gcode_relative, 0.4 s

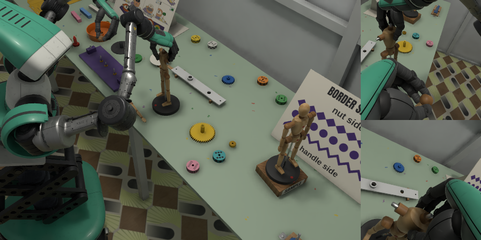R 596 -2 270, 2 2 -100, 100 0 2, 29, tips 16 24 124, 21 68 125, 5 68 125, -12 60 121, -28 63 109. L 389 115 323, -50 -51 -70, -80 57 16, 9, tips 15 -33 125, 21 -61 126, 4 -55 125, -13 -51 121, -28 -53 109. Base. Camera 327 -1080 1126, 20 64 -74, 95 -30 0

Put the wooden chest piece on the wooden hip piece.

T1 G91 G1 X-0.4 Y0.2 Z14.4 A0.0 B0.0 C0.0 S13.8
T2 G91 G1 X0.0 Y0.0 Z0.0 A0.0 B0.0 C0.0 S0.0
